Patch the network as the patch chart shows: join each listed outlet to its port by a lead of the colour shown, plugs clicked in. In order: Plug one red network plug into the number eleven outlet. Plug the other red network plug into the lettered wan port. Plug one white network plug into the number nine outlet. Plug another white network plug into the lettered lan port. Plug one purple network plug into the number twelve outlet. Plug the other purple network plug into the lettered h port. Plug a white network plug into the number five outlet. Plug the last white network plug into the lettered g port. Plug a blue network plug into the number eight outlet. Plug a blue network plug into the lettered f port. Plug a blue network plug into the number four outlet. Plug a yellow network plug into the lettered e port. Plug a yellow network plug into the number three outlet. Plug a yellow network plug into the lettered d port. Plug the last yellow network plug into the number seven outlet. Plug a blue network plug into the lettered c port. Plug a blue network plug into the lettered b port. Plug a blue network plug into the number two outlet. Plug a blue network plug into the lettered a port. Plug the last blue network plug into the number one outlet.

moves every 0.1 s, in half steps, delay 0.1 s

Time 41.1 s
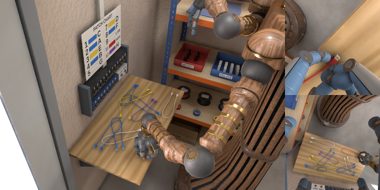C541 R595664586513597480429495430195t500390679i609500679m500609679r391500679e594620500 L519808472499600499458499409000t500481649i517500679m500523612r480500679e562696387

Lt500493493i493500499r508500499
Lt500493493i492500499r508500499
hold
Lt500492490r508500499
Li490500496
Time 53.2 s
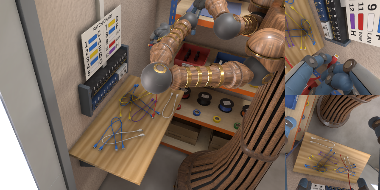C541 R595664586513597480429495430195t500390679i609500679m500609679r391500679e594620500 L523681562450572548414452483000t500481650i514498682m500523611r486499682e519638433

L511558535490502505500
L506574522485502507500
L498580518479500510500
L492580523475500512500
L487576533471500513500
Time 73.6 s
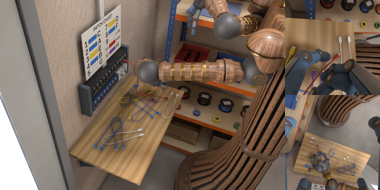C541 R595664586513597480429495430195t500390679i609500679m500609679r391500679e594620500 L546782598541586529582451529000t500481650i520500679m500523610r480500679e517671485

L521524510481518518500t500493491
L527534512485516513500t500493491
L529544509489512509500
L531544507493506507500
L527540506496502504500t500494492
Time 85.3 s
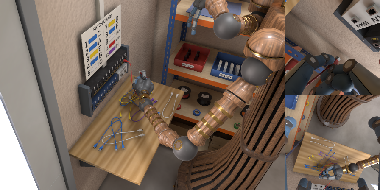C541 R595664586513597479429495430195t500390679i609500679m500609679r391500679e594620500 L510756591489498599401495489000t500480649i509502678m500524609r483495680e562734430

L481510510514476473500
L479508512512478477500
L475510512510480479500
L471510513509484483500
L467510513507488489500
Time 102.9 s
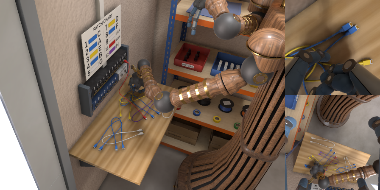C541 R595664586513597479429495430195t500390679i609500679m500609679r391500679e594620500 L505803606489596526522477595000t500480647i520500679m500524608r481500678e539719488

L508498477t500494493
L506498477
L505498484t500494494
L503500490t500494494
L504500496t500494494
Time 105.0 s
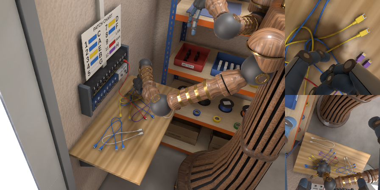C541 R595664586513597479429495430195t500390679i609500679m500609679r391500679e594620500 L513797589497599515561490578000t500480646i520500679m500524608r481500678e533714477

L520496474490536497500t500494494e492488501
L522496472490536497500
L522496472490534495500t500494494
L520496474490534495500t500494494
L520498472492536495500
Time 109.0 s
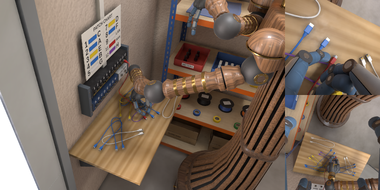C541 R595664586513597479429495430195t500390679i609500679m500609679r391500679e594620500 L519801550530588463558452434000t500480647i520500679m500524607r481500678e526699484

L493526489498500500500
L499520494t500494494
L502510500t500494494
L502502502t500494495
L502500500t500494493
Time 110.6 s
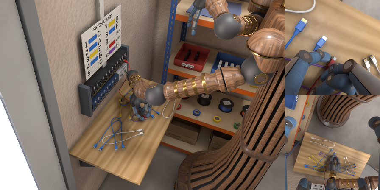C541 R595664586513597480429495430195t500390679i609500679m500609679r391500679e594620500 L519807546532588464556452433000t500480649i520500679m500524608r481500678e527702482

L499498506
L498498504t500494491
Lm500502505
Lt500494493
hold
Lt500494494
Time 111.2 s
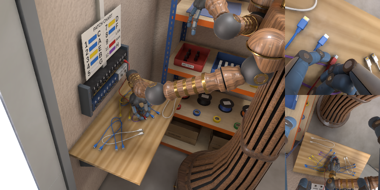C541 R595664586513597480429495430195t500390679i609500679m500609679r391500679e594620499 L518808548532588464556452433000t500480648i520500679m500524607r481500678e527702484

Lt500494494i492500499r508500499
Lt500494494
Li492500499r508500499
Lt500494491i492500499r508500499
hold
Lt500494491i492501499r508499499
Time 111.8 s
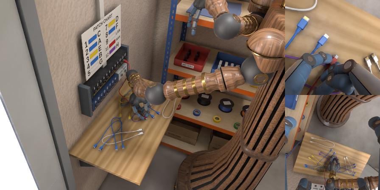C541 R595664586513597479429495430195t500390679i609500679m500609679r391500679e594620500 L518807548532588464556452433000t500480647i514500680m500524608r487500680e527702484

hold
Lt500494493i490501497r509499497
Li486501493r513498494
Lt500494494r514498492
hold
hold
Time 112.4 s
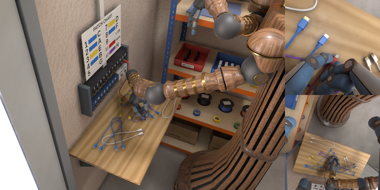C541 R595664586513597479429495430195t500390679i609500679m500609679r391500679e594620500 L518807548532588464556452433000t500480648i513500682m500525607r487500682e527702484

Lt500494494i499499498r503500497
Lt500494491i501499499r503499497
L502496500i501498499r504499497
L502490500i497498497r508499495
L504480500i492499495r511499494
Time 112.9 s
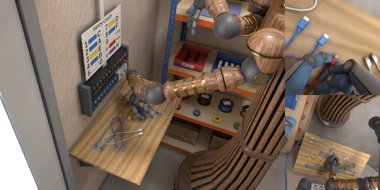C541 R595664586513597480429495430195t500390679i609500679m500609679r391500679e594620500 L518807548532588464556452433000t500480647i514500681m500524608r487500680e527702484

L504470500t500494493i487500493r513500493
L504466500
L504468500t500494494i490503497r503502500
L504472502t500494495i491504498r504502500
L502480502i490504497r505503499
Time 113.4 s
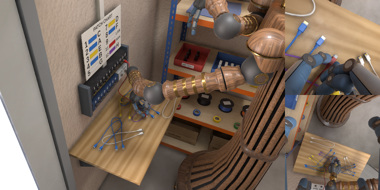C541 R595664586513597479429495430195t500390679i609500679m500609679r391500679e594620499 L518800547531588464556452432000t500480648i515499681m500525607r488500680e525698481

L502490500i486503494r510501496
Lt500494491i485500492r513499493
Li488497493r512497493
hold
hold
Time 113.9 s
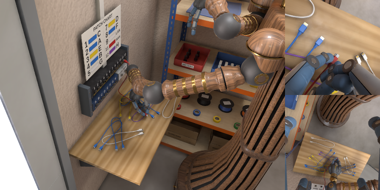C541 R595664586513597479429495430195t500390679i609500679m500609679r391500679e594620500 L518798547531588464556452433000t500480647i512502681m500524608r486501682e524697480

hold
L510498503
L519498506
L525498510
L531498511
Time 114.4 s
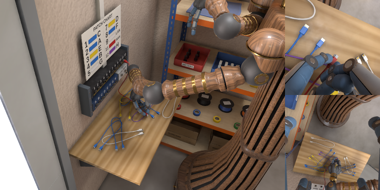C541 R595664586513597480429495430195t500390679i609500679m500609679r391500679e594620500 L520798548532588464556452433000t500480648i513500681m500525607r487499681e524697480

L535498511
L533498511e506512503
L531500511e508514505
L529500509
L521502506
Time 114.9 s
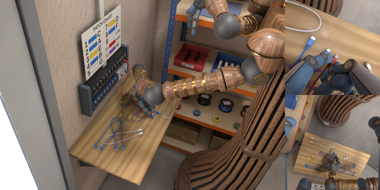C541 R595664586513597479429495430195t500390679i609500679m500609679r391500679e594620500 L528798551531588464556452433000t500480647i513500681m500524608r487499681e526700480

L510508505
L506510503
L504508500
L502508500
L502508500
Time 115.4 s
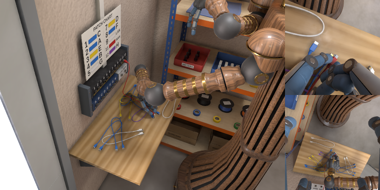C541 R595664586513597479429495430195t500390679i609500679m500609679r391500679e594620499 L531800552532588464556452433000t500480647i513500681m500525607r487499681e526701481

L502508502
L502504502
L502502502
hold
hold
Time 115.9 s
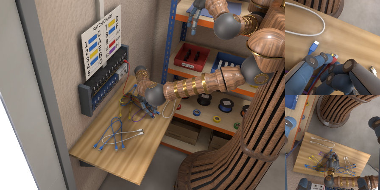C541 R595664586513597480429495430195t500390679i609500679m500609679r391500679e594620499 L531802552532588464556452433000t500480647i513500681m500524608r487499681e527702482

hold
L504498500
L506500497
L504504498
L504508500
L504506502
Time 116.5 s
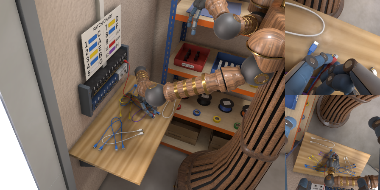C541 R595664586513597480429495430195t500390679i609500679m500609679r391500679e594620499 L531803551532588464556452433000t500480648i513500681m500525607r487499681e527702481

L502504502
hold
hold
L504498500
hold
Lt500494492i508500501r492501501
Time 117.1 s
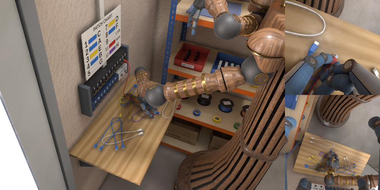C541 R595664586513597479429495430195t500390679i609500679m500609679r391500679e594620499 L531804551532588464556452433000t500480647i513500681m500524607r487499681e527703482

Lt500494493
Li508501501r492502501
Lt500494494i508501501r493501501
Lt500494494i501500498r501500498
Lt500494495i497500497r504499497
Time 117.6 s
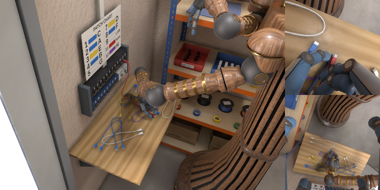C541 R595664586513597479429495430195t500390679i609500679m500609679r391500679e594620499 L531804551532588464556452433000t500480648i521500682m500525607r478501682e527703482

Lt500494495
Lt500494494i497500499
Lt500493490
Lt500494491
Lt500494491
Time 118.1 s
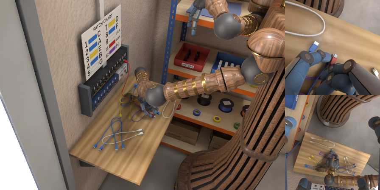C541 R595664586513597479429495430195t500390679i609500679m500609679r391500679e594620499 L531804551532588464556452433000t500480649i518500679m500524608r482500679e527703482

hold
hold
hold
L502500502498496498500t500494494
L500502500496492496500
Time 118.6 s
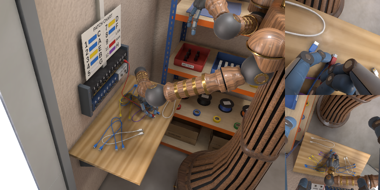C541 R595664586513597480429495430195t500390679i609500679m500609679r391500679e594620499 L531804551532588464556452433000t500480648i518500679m500525607r482500679e527703482

L500504500493488495500t500494495
L498504500491484491500t500494494
L498504500489480491500t500494491
L498504500489482493500
L500504500491486493500t500494491
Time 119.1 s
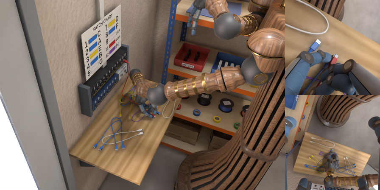C541 R594664586513597480429495430195t500390679i609500679m500609679r391500679e594620499 L530805551543582463561443446000t500480648i518500679m500524607r482500679e529705486

L502502500495490494500
L502500502498494498500
Lt500494494
hold
Lt500494495
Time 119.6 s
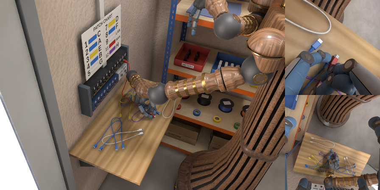C541 R595664586513597480429495430195t500390679i609500679m500609679r391500679e594620499 L530806551549579463563439452000t500480648i518500679m500524607r482500679e531706489

hold
hold
Lt500494491
Li492500499r508500499
Lt500494491
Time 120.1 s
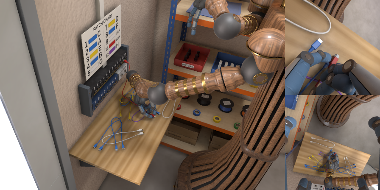C541 R595664586513597479429495430195t500390679i609500679m500609679r391500679e594620499 L530806551549579463563439452000t500480648i518500679m500524607r482500679e531706489

Li492500499r508500499
Li493500499r508500499
Lt500494493i492499498
Lt500494494i490499497r509500498
Lt500494494i487498494r513499494
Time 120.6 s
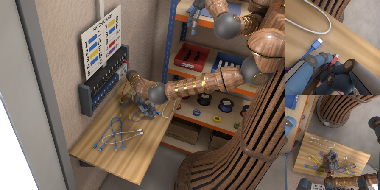C541 R595664586513597479429495430195t500390679i609500679m500609679r391500679e594620499 L530805551549579463563439452000t500480647i513501681m500525607r486500681e531706489

Lt500494495i485497492r514499492
Lt500494494i488497493r511498494
hold
hold
L504496500
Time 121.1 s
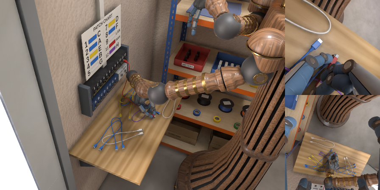C541 R595664586513597479429495430195t500390679i609500679m500609679r391500679e594620499 L530805551549579463563439452000t500480649i513500681m500524608r487500682e531706489

L504492500
L502482500
L502472500
L504466500
L504466498
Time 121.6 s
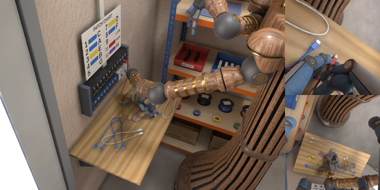C541 R594664586513597479429495430195t500390679i609500679m500609679r391500679e594620499 L530801551549579463563439452000t500480650i513498681m500524607r487498682e529704487

L502472498
L504480500
L504488502
hold
hold
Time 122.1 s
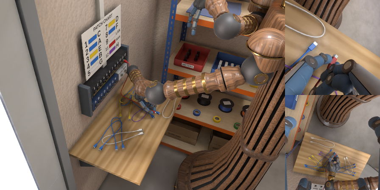C541 R595664586513597479429495430195t500390679i609500679m500609679r391500679e594620500 L531796551548579463563439452000t500480649i513498681m500524608r487498682e527702484

hold
L504490502
L504480502502498498500
L502474502504492496500
L500470504505486493500
L501466508509480489500
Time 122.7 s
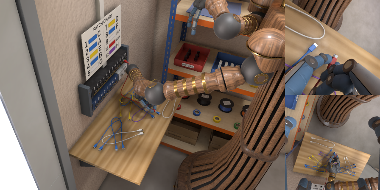C541 R595664586513597479429495430195t500390679i609500679m500609679r391500679e594620499 L531792551551579465563438453000t500480650i513498681m500524607r487498682e527701482

L503466508513474487500
L503468508513472485500
L503472508513470485500
L503474510513470483500
L503474510513470483500e519532460
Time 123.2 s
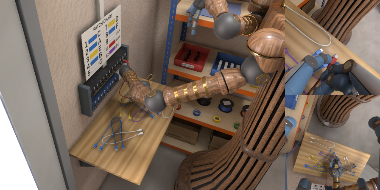C541 R594664586513597479429495430195t500390679i609500679m500609679r391500679e594620500 L531784554566574488566436461000t500480649i513498681m500524607r487498682e527704471

L505476510511468483500e521534462
L505474510510468481500
L505474510510470481500
L505476510508470481500
L505476510508470481500
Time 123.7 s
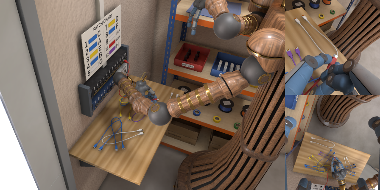C541 R595664586513597479429495430195t500390679i609500679m500609679r391500679e594620500 L532776557577562516564428473000t500480650i513498681m500524607r487498682e532712459

L507478507508470479500
L507478507506470479500
L507478509506470479500
L507476509506470477500
L507476509504472478500
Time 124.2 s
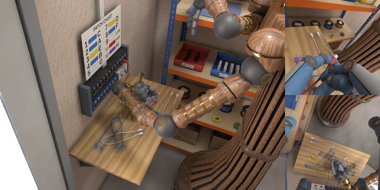C541 R595664586513597479429495430195t500390679i609500679m500609679r391500679e594620500 L533770561578545543555418486000t500480649i513498681m500524607r487498682e541721448

L507478509504472478500
L507480511504472478500
L503482512504472476500
L499484512504472476500
L495490514504472476500
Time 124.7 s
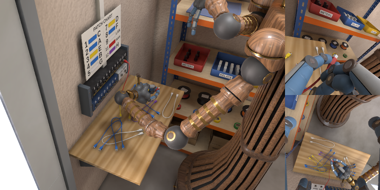C541 R595664586513597479429495430195t500390679i609500679m500609679r391500679e594620500 L534764564572528563540409495000t500480650i513498681m500524607r487498682e552731441

L493492517504474476500
L494492519504474474500
L492494519502474474500
L492494521502474474500
L492494519502474474500
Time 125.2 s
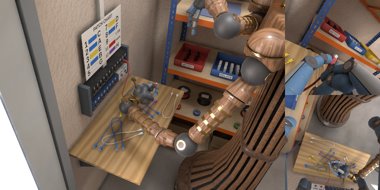C541 R595664586513597479429495430195t500390679i609500679m500609679r391500679e594620500 L531761568559510580517401500000t500480649i513498681m500524607r487498682e565740439

L492494519502476474500
L492492519502476474500
L492492521502476472500
L492492521504476472500
L492494521504478472500
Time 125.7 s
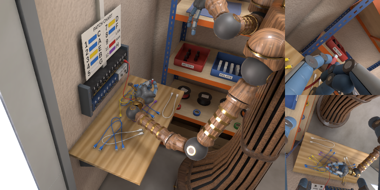C541 R595664586513597479429495430195t500390679i609500679m500609679r391500679e594620500 L527759574539496592491400500000t500480650i513498681m500524607r487498682e578748441

L492494521502478472500
L492492521501478470500
L494490521503480470500
L494490521503480470500e539516511
L492492521501480470500e537514509
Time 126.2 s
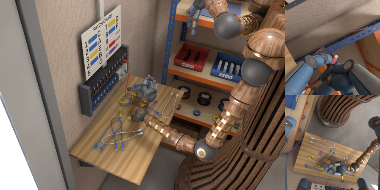C541 R595664586513597479429495430195t500390679i609500679m500609679r391500679e594620500 L523756580516486598464407493000t500480649i513498681m500524607r487498682e592755445

L492492519501480470500
L492492521503482470500
L492492521503482470500
L492494519503482468500
L489496517503484468500
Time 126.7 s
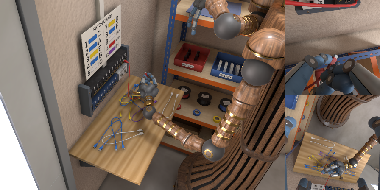C541 R595664586513597479429495430195t500390679i609500679m500609679r391500679e594620500 L518754586491482598438424480000t500480650i513498681m500524607r487498682e601758447

L487500517503484468500
L485502513505484467500
L485504511505484467500
L483506514503484468500
L483506512503484468500
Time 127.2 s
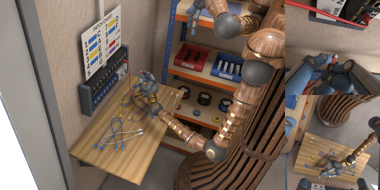C541 R595664586513597480429495430195t500390679i609500679m500609679r391500679e594620500 L513755590471484594421448467000t500480649i513498681m500524607r487498682e605759447

L483506512505486467500
L483506512507488467500
L483504512507488467500
L481504512505486467500
L479504514504488472500
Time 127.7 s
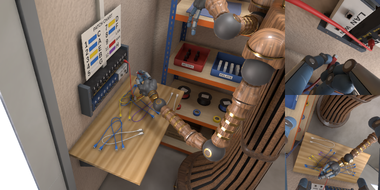C541 R595664586513597480429495430195t500390679i609500679m500609679r391500679e594620500 L507757593455490589414477454000t500480650i513498681m500524607r487498682e601758447

L477504514504492478500
L471504515503494484500
L467504517501496490500
L467502517
L473500514500498498500
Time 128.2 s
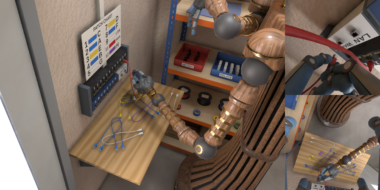C541 R595664586513597480429495430195t500390679i609500679m500609679r391500679e594620500 L499759596448497585415496448000t500480649i513498681m500524607r487498682e590755448

L481500510
L488500505
L496500502
hold
L504498502
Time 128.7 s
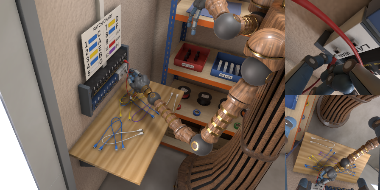C541 R595664586513597480429495430195t500390679i609500679m500609679r391500679e594620500 L492759599447498585415497447000t500480650i513498681m500524607r487498682e586754452

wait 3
L504498502
hold
hold
L500496504
L497496508498498500500
L495498508498496498500
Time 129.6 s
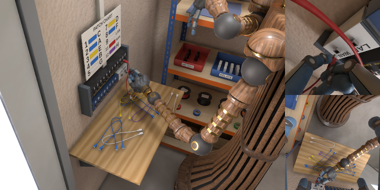C541 R595664586513597480429495430195t500390679i609500679m500609679r391500679e594620500 L492759599447498585415497447000t500480650i513498681m500524607r487498682e586754452

L494498505
L498496502
hold
hold
hold
hold
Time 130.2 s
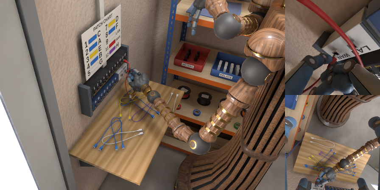C541 R595664586513597480429495430195t500390679i609500679m500609679r391500679e594620500 L491759600445499584416497445000t500480649i513498681m500524607r487498682e584754453

L498500500500504500500
L496500500500508500500
L496500500
hold
L501498506
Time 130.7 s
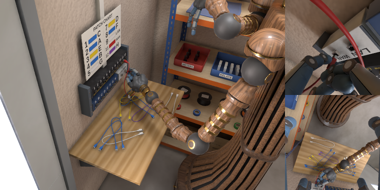C541 R595664586513597480429495430195t500390679i609500679m500609679r391500679e594620500 L490759600448499586414498448000t500480650i513497681m500524607r487497682e582752452

L503498508498502500500
L500498504498510500500
L496498500500518500500
L494498499500522500500
L494498499500520500500
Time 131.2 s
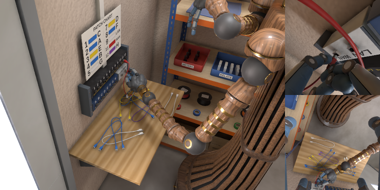C541 R595664586513597479429495430195t500390679i609500679m500609679r391500679e594620500 L490759600456499590410497456000t500480649i513497681m500524607r487497682e576750450

L494498499500514500500
L496498498500510500500
L496496500500508500500
L494498501500506500500
L492498501500506500500
